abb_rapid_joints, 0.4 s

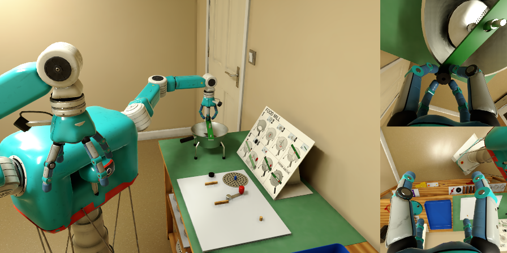R joints 137 62 -89 75 -50 115 138, 411 -236 496, 0 0 -100, 0 100 0, 126, tips 0 -73 123, 72 0 123, 0 72 123, -72 0 123. L joints 107 139 -115 68 -82 88 -114, 71 804 163, -1 0 -100, 49 -87 -1, 33, tips 0 23 123, 23 0 123, 0 -23 123, -23 0 123. Torso joints 363. Base. Camera 892 -527 830, -53 74 -42, 82 58 0
T_ROB_R: MoveAbsJ [136.7,61.8,-88.5,75.2,-49.9,115.5,138.5], vmax, fine, tool0;
T_ROB_R: g_MoveTo 126.1;
T_ROB_R: Set_thumb [0.0,-72.6,123.2];
T_ROB_R: Set_index [72.4,0.0,123.3];
T_ROB_R: Set_middle [0.0,72.4,123.3];
T_ROB_R: Set_ring [-72.4,0.0,123.3];
T_ROB_L: MoveAbsJ [107.3,139.5,-115.4,68.1,-81.8,88.4,-113.6], vmax, fine, tool0;
T_ROB_L: g_MoveTo 32.9;
T_ROB_L: Set_thumb [0.0,23.3,123.0];
T_ROB_L: Set_index [22.7,0.0,123.0];
T_ROB_L: Set_middle [0.0,-23.0,122.7];
T_ROB_L: Set_ring [-22.8,0.0,122.9];
Set_torso [362.6];
Set_base [0.0,0.0,0.0];

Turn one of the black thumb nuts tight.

T_ROB_R: MoveAbsJ [136.6,61.8,-88.6,75.2,-49.9,115.4,138.5], vmax, fine, tool0;
T_ROB_L: MoveAbsJ [105.9,138.8,-115.7,67.5,-80.1,87.8,-63.9], vmax, fine, tool0;
T_ROB_L: g_MoveTo 35.7;
T_ROB_L: Set_thumb [0.0,24.6,123.0];
T_ROB_L: Set_index [24.7,0.0,123.0];
T_ROB_L: Set_middle [0.0,-24.6,122.7];
T_ROB_L: Set_ring [-24.6,0.0,123.0];
